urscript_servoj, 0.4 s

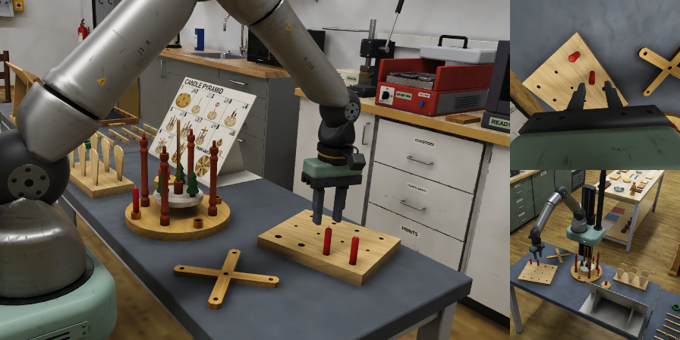R joints 7 36 -1 98 2 46 96, 576 -71 111, 0 1 -100, -97 25 1, 36. Torso joints 502. Base. Camera -87 -685 494, 58 75 -31, 80 -60 5
servoj([0.1220, 0.6330, -0.0174, 1.7021, 0.0266, 0.8104, 1.6695])
rq_move(172)
set_torso([0.502])
set_base([0.000, 0.000, 0.0000])

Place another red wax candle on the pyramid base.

servoj([0.1160, 0.6515, -0.0215, 1.6815, 0.0250, 0.8066, 1.6763])
set_base([0.000, 0.000, 0.0001])
